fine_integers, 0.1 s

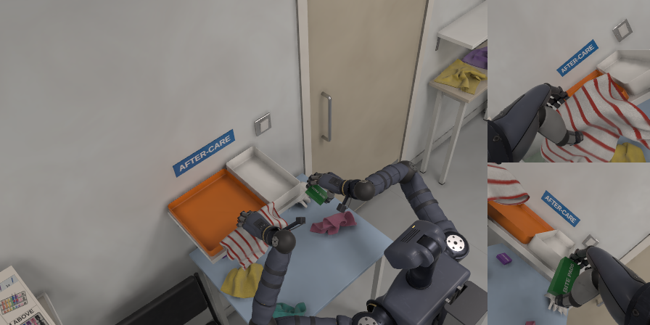R 522 -26 412, 46 8 -88, 87 15 47, 74, tips 14 4 125, 21 91 126, 4 93 126, -13 92 122, -27 88 110. L 537 280 473, 47 0 -88, -88 0 -47, 69, tips 16 -4 124, 21 -88 125, 4 -88 126, -12 -86 122, -28 -84 109. Base. Camera -274 777 1763, 60 -37 -71, -63 -77 -13
52247,-2561,41205,17863,21306,5317,7353,1405,353,12503,2129,9146,12572,419,9267,12567,-1296,9184,12152,-2719,8784,10960,53663,28008,47268,-19477,19502,-4806,6884,1631,-445,12437,2075,-8834,12533,367,-8824,12551,-1218,-8556,12193,-2780,-8437,10889,0,0,0

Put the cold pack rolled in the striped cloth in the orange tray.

52215,-2580,41213,17863,21302,5317,5865,1505,3153,12303,2005,7426,12574,363,8545,12549,-1253,8718,12159,-2781,8990,10866,53611,28000,47349,-19473,19495,-4810,5378,1659,-3786,12019,2016,-7203,12441,408,-7882,12427,-1193,-8244,12185,-2782,-8441,10887,4,0,0
